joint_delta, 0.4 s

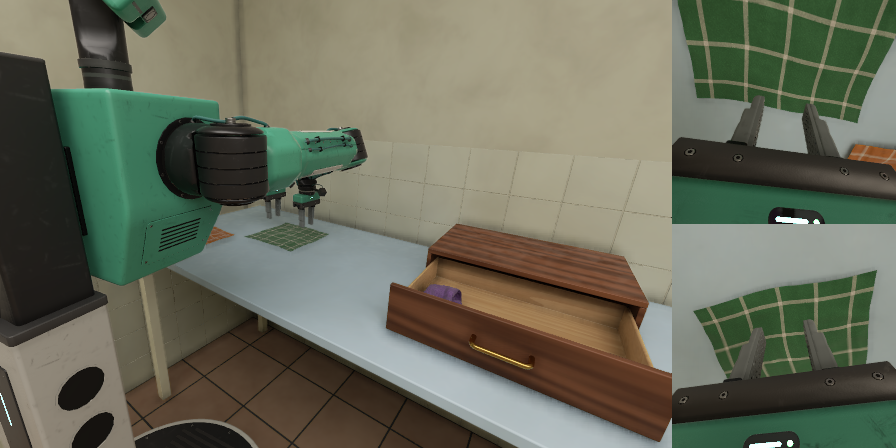R joints 92 7 -112 59 -77 72 -29, 723 -27 80, 1 1 -100, -98 21 0, 42. L joints 83 20 -93 58 87 -81 -61, 756 153 80, 1 0 -100, -98 17 -1, 42. Torso joints 634. Base. Camera -326 -606 462, 87 38 -31, 41 -91 4

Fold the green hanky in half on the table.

R446477489440487472498500 L452481501446479538505500 B500500500
